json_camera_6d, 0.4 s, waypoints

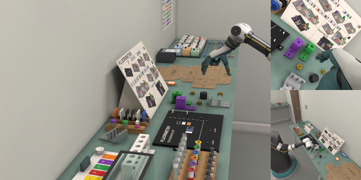R 381 -82 1738, 3 94 34, -96 -7 27, 96, tips 15 -12 123, 23 104 125, 6 105 125, -10 40 69, -21 38 62. Base. Camera 670, -3 -94 -34
{"arm": {"position": [0.381, -0.082, 1.738], "rotation": [-0.273, 0.333, -0.902, -0.962, -0.068, 0.266], "gripper": 0.096, "thumb": [0.015, -0.012, 0.123], "index": [0.023, 0.104, 0.125], "middle": [0.006, 0.105, 0.125], "ring": [-0.010, 0.040, 0.069], "little": [-0.021, 0.038, 0.062]}, "base": [0.000, 0.000, 0.000]}

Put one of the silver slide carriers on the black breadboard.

{"arm": {"position": [0.382, -0.040, 1.752], "rotation": [-0.273, 0.333, -0.903, -0.962, -0.068, 0.266], "gripper": 0.066, "thumb": [0.015, 0.008, 0.125], "index": [0.024, 0.088, 0.126], "middle": [0.006, 0.085, 0.125], "ring": [-0.010, 0.041, 0.066], "little": [-0.021, 0.039, 0.059]}, "base": [0.000, 0.000, 0.000]}
